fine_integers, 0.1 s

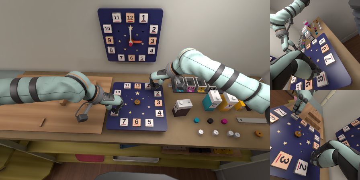R 522 -68 81, -1 0 -100, 34 94 0, 0, tips 13 41 103, 17 47 105, 3 39 104. L 394 94 81, 0 0 -100, -34 94 0, 0, tips 10 -38 103, 17 -38 104, 4 -42 106. Base. Head 3 44. Camera 152 4 541, 61 4 -79, 5 -100 -1
52151,-6829,8055,-5460,-30881,10,0,1259,4096,10305,1718,4707,10491,305,3892,10389,39430,9449,8120,5416,-30926,17,0,1011,-3762,10295,1734,-3767,10386,405,-4207,10568,0,0,0,491,7662

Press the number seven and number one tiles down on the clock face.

54265,-4484,8115,-5470,-30922,12,8,1398,5127,9852,1673,3935,10196,346,3675,10262,36990,7190,8173,5407,-30920,43,0,1404,-4768,9938,1666,-3293,10173,422,-3725,10336,-8,15,-2,503,7655
